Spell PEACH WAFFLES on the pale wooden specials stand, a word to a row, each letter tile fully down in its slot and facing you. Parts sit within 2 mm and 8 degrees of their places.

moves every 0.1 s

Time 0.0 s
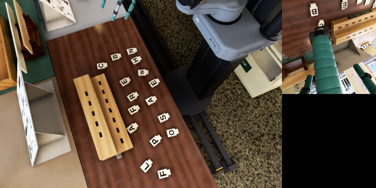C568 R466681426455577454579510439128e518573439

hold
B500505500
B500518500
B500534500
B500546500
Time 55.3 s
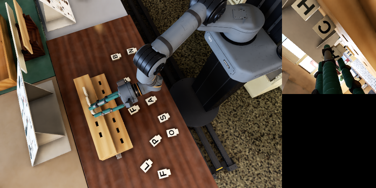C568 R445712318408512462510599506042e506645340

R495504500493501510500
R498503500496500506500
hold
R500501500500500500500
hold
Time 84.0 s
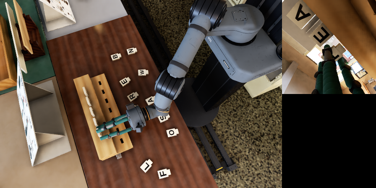C568 R454717293407500462500600500042e524658324

R500510500
R500511500
R500511500500499499500
R500506500
hold
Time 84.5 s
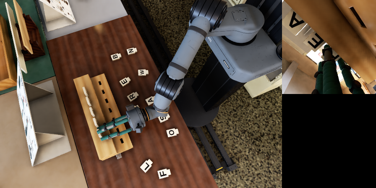C568 R453721293408499462500600499042e524663325

hold
hold
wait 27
R501502500500500499515
R501502500500500499507
R500501500
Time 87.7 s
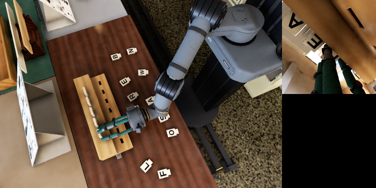C568 R454722293408500462500600499049e524663325

hold
R504499502
R512498505
R518497507502500497505
R519498508505501491500
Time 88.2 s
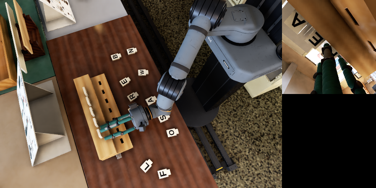C568 R458721295408503462503600501049e527660323

R520500508507501486500
R523502508508501484500
R526503509508501484500
R528504510508500484500e509463481
R530505511508500483500
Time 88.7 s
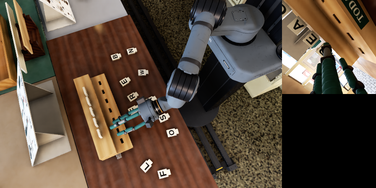C568 R471722300413534464531594514054e531639314

R532507511507501483500
R535508511507500484500
R536508512508500484500
R536509512508500483500
R536510512508500483500
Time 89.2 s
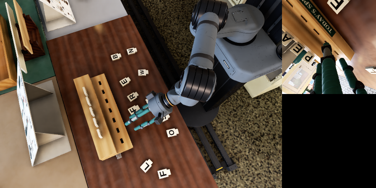C568 R490726306428563471558577526054e538623309

R536511512507500483500
R536511512507500482500
R534511511507500482500
R533512510507500482500e498479509
R532512510507499482500e495481513
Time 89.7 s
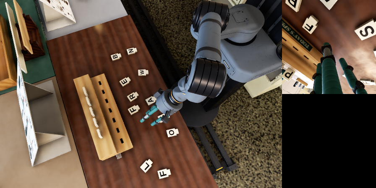C568 R509732312452585480578552534054e540612309

R530511510507499482500e489483509
R527512508507500481500e483488509
R524513505506500481500e479492509
R520513505507499481500
R517512505507499482500
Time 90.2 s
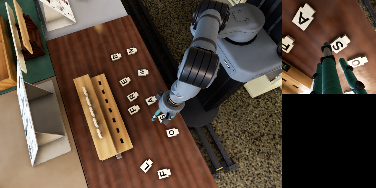C568 R522737316479597490589523539054e533607313

R511510502506499484500
R504509500506498488500
R499506500504499493500
R498502500
R499500501500500499500
